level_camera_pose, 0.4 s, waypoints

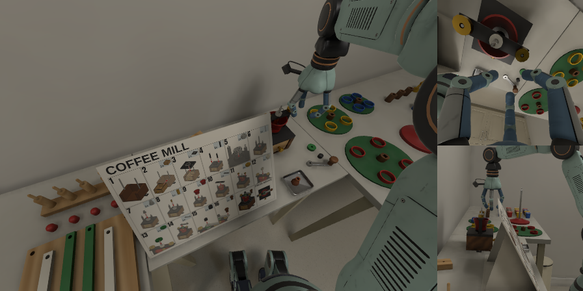R 278 359 424, 6 100 -2, 94 -6 34, 47, tips 0 -32 146, 27 16 147, -27 15 146. Camera 557, 0 79 61, 100 0 0
R570590356506600498594494534047t500500500i500500500m500500500

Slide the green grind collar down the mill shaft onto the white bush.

R591612355501600500566499575047t500501500i499500500
